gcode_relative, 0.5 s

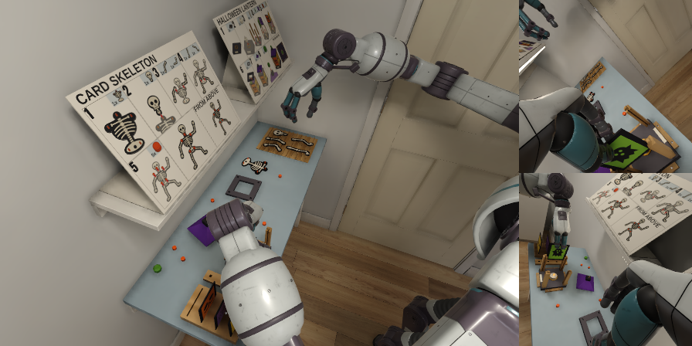R 727 88 422, -1 0 -100, 28 96 0, 45, tips 21 25 153, 30 90 155, 6 91 154. L 567 470 227, 21 9 -97, -44 90 -1, 0, tips 21 -49 153, 34 -67 154, 9 -66 154. Base. Camera 161 769 958, 55 -48 -69, -63 -77 3

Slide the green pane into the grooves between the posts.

T1 G91 G1 X0.0 Y0.0 Z0.0 A0.0 B0.0 C0.0 S44.7
T2 G91 G1 X0.0 Y1.1 Z-61.6
